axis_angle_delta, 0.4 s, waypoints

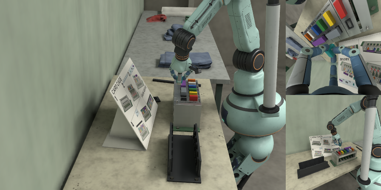R 317 153 1073, 0 -46 -89, 91 37 -19, 18, tips 0 -21 146, 6 3 141, -19 12 147. Base. Camera 378 1618 1668, 7 -90 -42, -100 -8 1

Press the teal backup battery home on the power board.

position: -2.0 4.8 -2.4; rotation: -1.00 -0.05 -0.08 11.7; gripper: 0.3; thumb: 0.0 0.9 -0.4; index: 0.0 0.0 0.0; middle: 0.9 -1.3 -0.6
base: 0.0 0.0 0.0
